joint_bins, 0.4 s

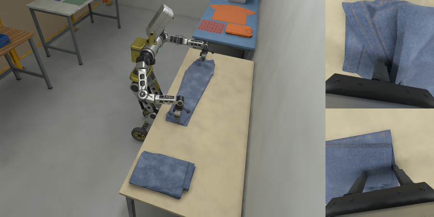R joints 28 57 -27 88 -119 94 13, 430 -424 819, 0 0 -100, -2 -100 0, 73. L joints 41 53 -33 68 -121 92 0, 475 469 822, 0 0 -100, -1 -100 0, 0. Torso joints 407. Base. Camera 630 -1663 2205, -18 67 -72, 95 30 4

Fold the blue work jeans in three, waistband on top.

128 128 128 128 128 127 128 169 127 128 128 127 128 127 128 0 128 128 128 128
